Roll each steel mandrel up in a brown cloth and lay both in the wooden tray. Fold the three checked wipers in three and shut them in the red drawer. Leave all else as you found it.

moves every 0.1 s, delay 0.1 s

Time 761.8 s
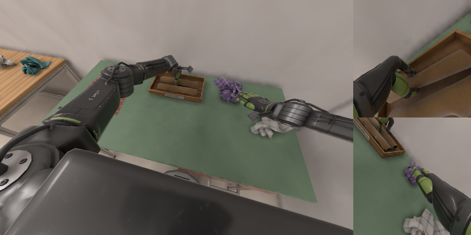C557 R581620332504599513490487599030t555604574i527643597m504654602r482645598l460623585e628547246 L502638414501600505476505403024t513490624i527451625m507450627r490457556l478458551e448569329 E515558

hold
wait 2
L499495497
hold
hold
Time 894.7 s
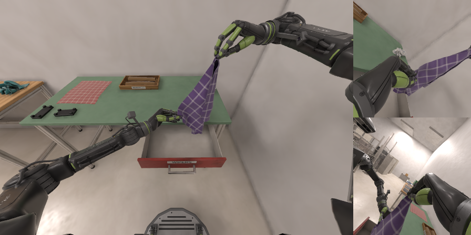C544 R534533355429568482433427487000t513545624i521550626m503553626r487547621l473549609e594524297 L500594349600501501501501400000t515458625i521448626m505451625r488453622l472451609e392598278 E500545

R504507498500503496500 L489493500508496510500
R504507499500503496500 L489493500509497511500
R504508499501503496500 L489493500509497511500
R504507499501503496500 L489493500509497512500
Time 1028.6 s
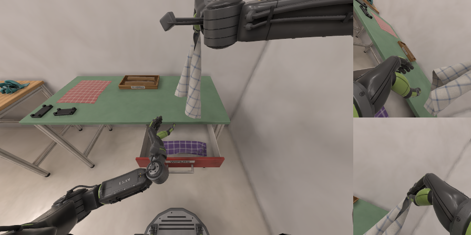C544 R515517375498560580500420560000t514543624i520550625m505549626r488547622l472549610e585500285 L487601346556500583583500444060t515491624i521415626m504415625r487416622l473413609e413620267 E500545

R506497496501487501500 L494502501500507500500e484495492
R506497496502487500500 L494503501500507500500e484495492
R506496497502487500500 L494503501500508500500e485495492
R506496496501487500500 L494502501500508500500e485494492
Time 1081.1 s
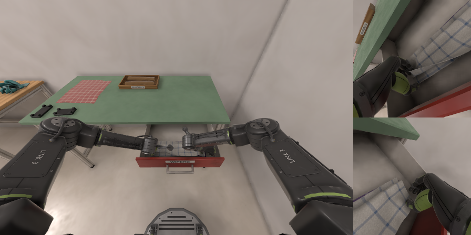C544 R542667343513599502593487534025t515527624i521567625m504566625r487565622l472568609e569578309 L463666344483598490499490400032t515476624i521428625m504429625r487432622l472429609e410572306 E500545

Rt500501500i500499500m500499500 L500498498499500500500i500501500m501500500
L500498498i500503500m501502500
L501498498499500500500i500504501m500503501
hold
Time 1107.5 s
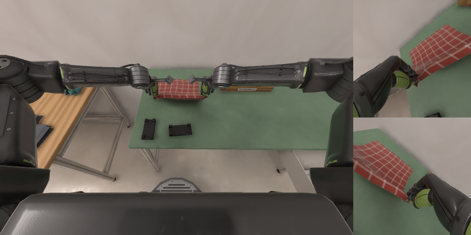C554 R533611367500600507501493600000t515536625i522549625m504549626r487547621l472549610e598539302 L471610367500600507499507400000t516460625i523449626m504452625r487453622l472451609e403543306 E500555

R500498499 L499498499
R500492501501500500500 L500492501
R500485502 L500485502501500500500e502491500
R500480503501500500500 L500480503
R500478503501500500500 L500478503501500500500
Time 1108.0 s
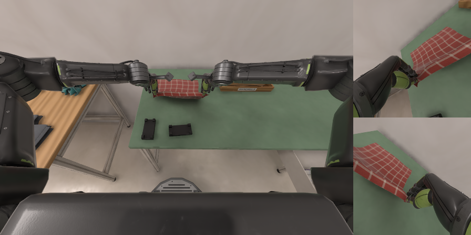C554 R533607368500600508501492600000t515536625i522550625m504549626r487547621l472549610e598538302 L471606368500600508500508400000t516460625i523449626m504452625r487453622l472451609e403541306 E500555

R500477503502500499500 L499477503502500500500
R500475503 L499475503
R500474502501499500500e499487497 L500474503501500500500
R500473502502500500500e500486496 L500472503502500500500
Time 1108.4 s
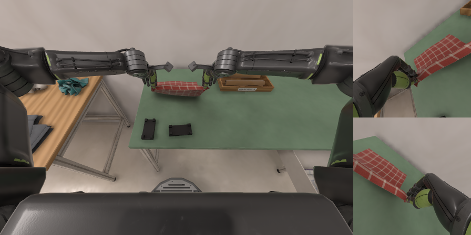C554 R533597370500600510501490600000t515536625i522550625m504549626r487547621l472549610e598534301 L471596370500600510500510400000t516460625i523449626m504452625r487453622l472451609e402537305 E500555

R501472502502500500500e499488497 L500472502
R500471502502500500500e499489497 L500471502502500500500
R500471501e500489496 L500471501502500500500
R500470500502500500500e499488496 L499471500502500500500
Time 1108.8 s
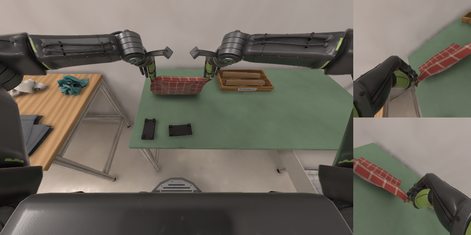C554 R533586371500599512501488599000t515536625i522550625m504549626r487547621l472549610e598528299 L471585372500599512499512401000t516460625i523449626m504452625r487453622l472451609e402532304 E500555

R500469499 L499469499502500500500
R500469498502500500500 L500469498502500500500e502485496
R500470497503500500500 L500470498503500500500
R500470497503500500500 L500470498503500500500
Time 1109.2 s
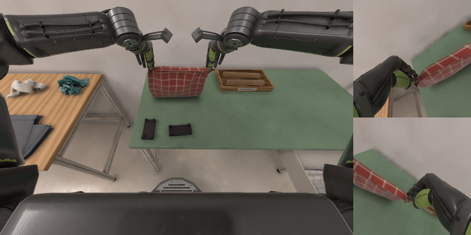C554 R533572371500599515501485599000t515536625i522550625m504549626r487547621l472549610e598523297 L471571372500599516499516401000t516460625i523449626m504452625r487453622l472451609e402526302 E500555

R500471497503500500500 L500470497503500500500
R500471497503500500500 L500471497503500500500
R500472496503500500500 L499472496503500500500
R500472495e499488494 L499472495e501488495
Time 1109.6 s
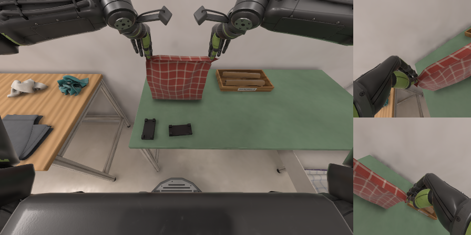C554 R533560371500598520501480598000t515536625i522550625m504549626r487547621l472549610e599519294 L471559371500598520500520402000t516460625i523449626m504452625r487453622l472451609e402521300 E500555

R500474495502500500500e498488494 L499473495502500500500e502487494
R500474495503500500500 L500475495503500500500
R500476495 L500477495
R500478495502500499500 L500478495502500500500
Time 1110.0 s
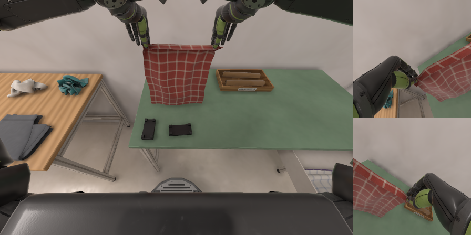C554 R533548369500597523501477597000t515536625i522550625m504549626r487547621l472549610e598514292 L471548370500597523500523403000t516460625i523448626m504452625r487453622l472451609e402516297 E500555

R500480495502500499500 L500480495502500501500
R500483495502500500500 L500483495502500500500
R500489496 L500489496
hold
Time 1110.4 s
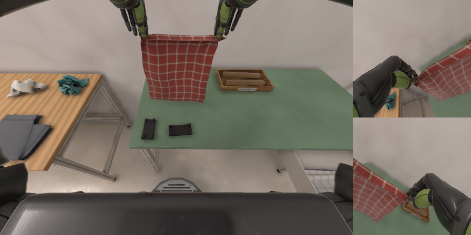C554 R533541368500597526501474597000t515536625i522550625m504549626r487547621l472549610e598511290 L471540368500597526499526403000t516460625i523448626m504452625r487453622l472451609e403513296 E500555

hold
hold
hold
hold
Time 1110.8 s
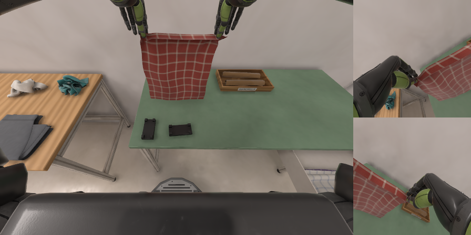C554 R533541368500597526501474597000t515536625i522550625m504549626r487547621l472549610e598511290 L471540368500597526499526403000t516460625i523448626m504452625r487453622l472451609e402513295 E500555

hold
hold
hold
hold
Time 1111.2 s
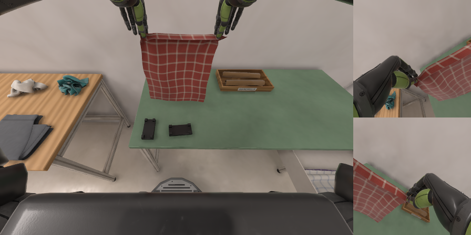C554 R533541368500597526501474597000t515536625i522550625m504549626r487547621l472549610e598511290 L471540368500597526499526403000t516460625i523448626m504452625r487453622l472451609e402513296 E500555

hold
hold
hold
hold
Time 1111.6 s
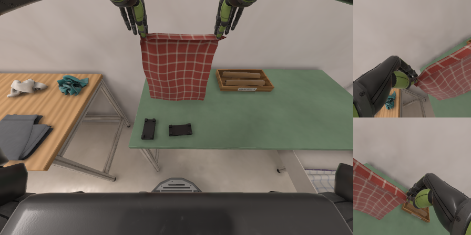C554 R533541368500597526501474597000t515536625i522550625m504549626r487547621l472549610e598511290 L471540368500597526499526403000t516460625i523448626m504452625r487453622l472451609e402513296 E500555

hold
hold
hold
hold
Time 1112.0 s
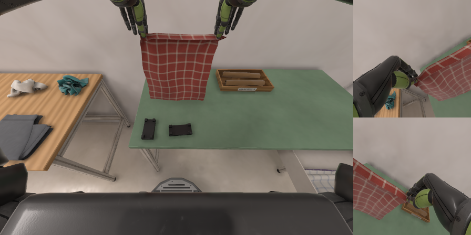C554 R533541368500597526501474597000t515536625i522550625m504549626r487547621l472549610e598511290 L471540368500597526499526403000t516460625i523448626m504452625r487453622l472451609e402513296 E500555

hold
hold
hold
hold
hold
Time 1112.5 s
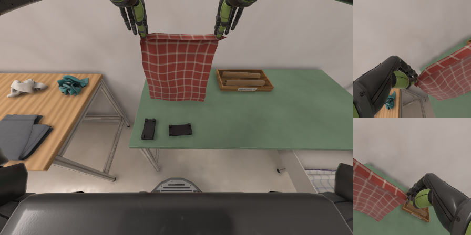C554 R533541368500597526501474597000t515536625i522550625m504549626r487547621l472549610e598511290 L471540368500597526499526403000t516460625i523448626m504452625r487453622l472451609e402513296 E500555

hold
hold
hold
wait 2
B499498500
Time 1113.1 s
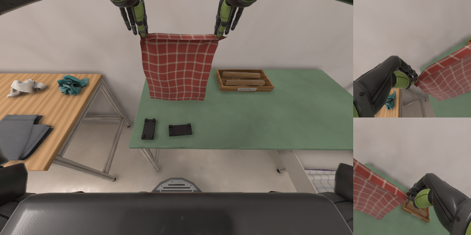C554 R533541368500597526501474597000t515536625i522550625m504549626r487547621l472549610e598511290 L471540368500597526499526403000t516460625i523448626m504452625r487453622l472451609e402513296 E500555

B498494500
B496490500
B494485500
L503498498 B492480500
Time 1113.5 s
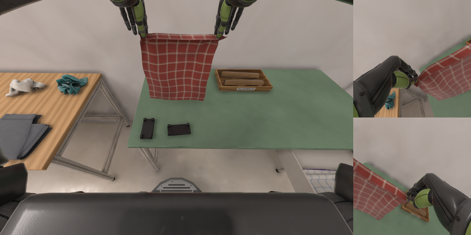C554 R534541368500597526501474597000t515536625i522550625m504549626r487547621l472549610e599511289 L471540368501597526500526403000t516460625i523448626m504452625r487453622l472451609e403513295 E500555

B490475500
B489471499
B487466499
B485462500
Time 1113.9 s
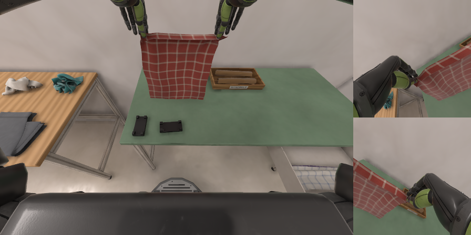C554 R534541368500597526501474597000t515536625i522550625m504549626r487547621l472549610e599511290 L471540368501597526499526403000t516460625i523448626m504452625r487453622l472451609e403513295 E500555

B484459500
B483455500
B481451500
B480448500
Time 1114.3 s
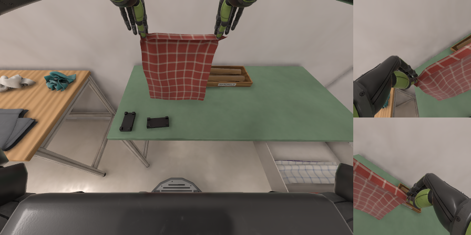C554 R534541368500597526501474597000t515536625i522550625m504549626r487547621l472549610e596511291 L471540368501597526499526403000t516460625i523448626m504452625r487453622l472451609e400513296 E500555

B479446499
B478443499
B477440499
B476438500
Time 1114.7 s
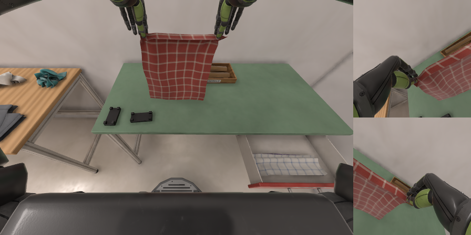C554 R533541368500597526501474597000t515536625i522550625m504549626r487547621l472549610e599511290 L471540368501597526499526403000t516460625i523448626m504452625r487453622l472451609e403513295 E500555

B475437500
B474435500
B474434499
B474433499
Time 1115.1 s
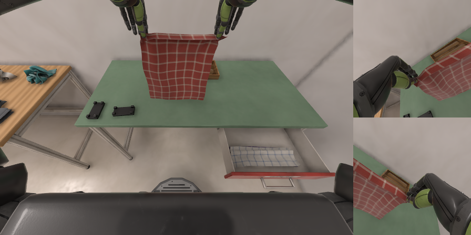C554 R533541368500597526501474597000t515536625i522550625m504549626r487547621l472549610e595511291 L471540368501597526499526403000t516460625i523448626m504452625r487453622l472451609e399513297 E500555

B474433499
B474433500
B474434500
B475434499
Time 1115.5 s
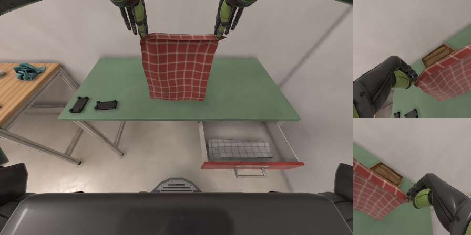C554 R533541368500597526501474597000t515536625i522550625m504549626r487547621l472549610e594511291 L471540368500597526499526403000t516460625i523448626m504452625r487453622l472451609e399513297 E500555

B475435499
B475436500
B476438500
B477440499
